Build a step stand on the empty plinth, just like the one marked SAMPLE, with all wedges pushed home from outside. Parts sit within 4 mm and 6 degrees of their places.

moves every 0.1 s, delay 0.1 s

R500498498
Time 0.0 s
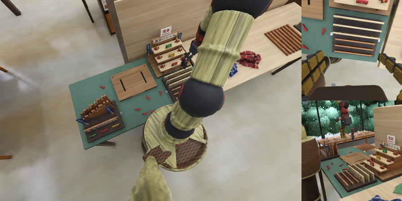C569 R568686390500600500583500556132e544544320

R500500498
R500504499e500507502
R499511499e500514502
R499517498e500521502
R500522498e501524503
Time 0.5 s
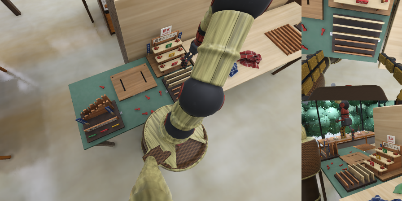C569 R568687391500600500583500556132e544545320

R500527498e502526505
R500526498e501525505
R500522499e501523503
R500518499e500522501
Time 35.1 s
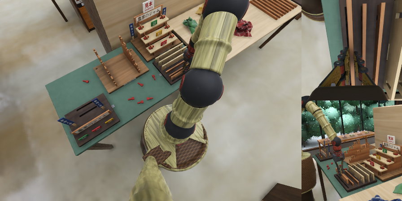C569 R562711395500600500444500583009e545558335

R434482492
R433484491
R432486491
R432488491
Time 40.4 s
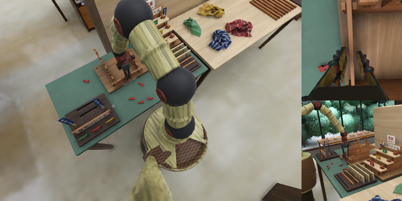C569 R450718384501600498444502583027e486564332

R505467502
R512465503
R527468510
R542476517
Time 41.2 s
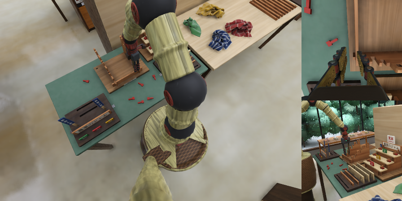C569 R472701392500600499444501583027e501554329

R566503526
R566505526
R567505526501500499500
R567505526
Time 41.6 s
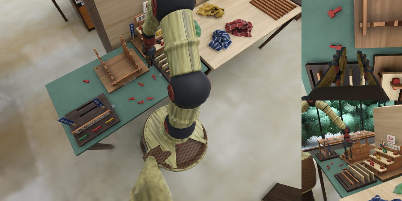C569 R497702402499600498443501582027e513555335

R566504526
R565504526501500499500
R565505525
R563504524
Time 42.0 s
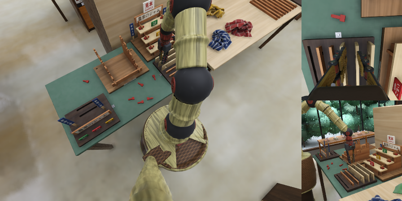C569 R527704414499600499444500583027e529560343

R556504522501500499500
R546503518
R533502512
R521500508
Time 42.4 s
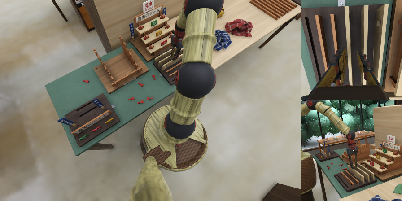C569 R547707422499600499444500583027e538565348

R510499503
hold
hold
hold
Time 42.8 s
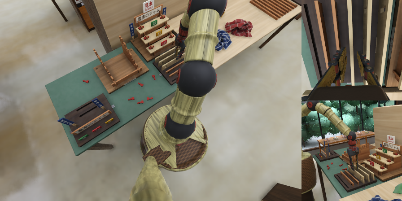C569 R551707424499600499444500583027e539566348

hold
hold
R499498498
R498498497
hold
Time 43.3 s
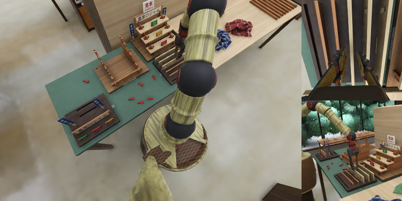C569 R551707424500600500444500583027e539566348

hold
hold
R500502499501500501500
R500508499
R500515498
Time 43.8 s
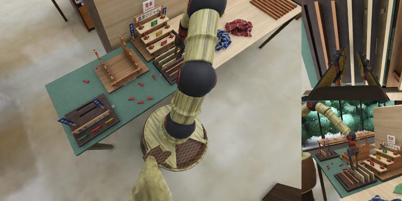C569 R551708424499600500444499583027e540567349

R500519499
R500517499
R500512499
R500505499
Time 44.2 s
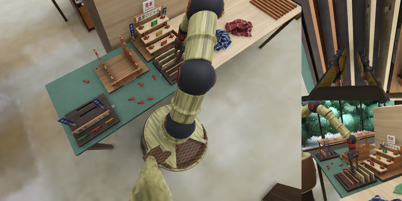C569 R551715423499600500444499583027e540570351

hold
hold
R499498498500500500473
hold
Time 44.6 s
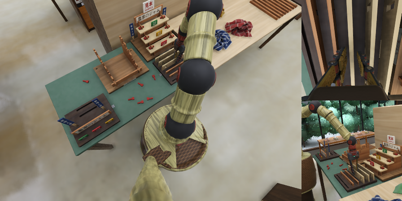C569 R551716424499600500444499583027e540571352

hold
R500498499
hold
hold
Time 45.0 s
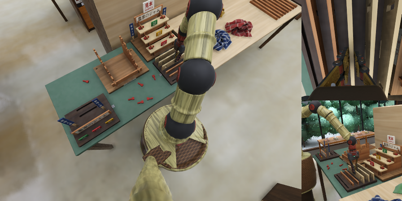C569 R551716424499600500444499583010e540571352

hold
hold
hold
hold
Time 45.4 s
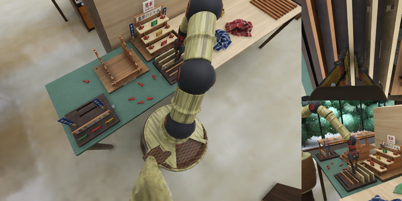C569 R551716424499600500444499583009e540571352

hold
hold
R500488499
R499475499
R496457499500502500500
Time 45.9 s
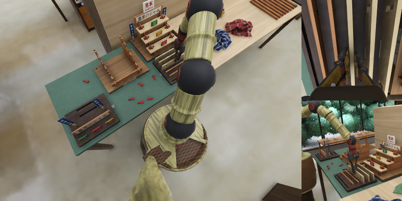C569 R551713423499600500444499583009e540569350

R489448499500504500500
R477447500500510500500
R464454499499517500500
R451465499499528500500
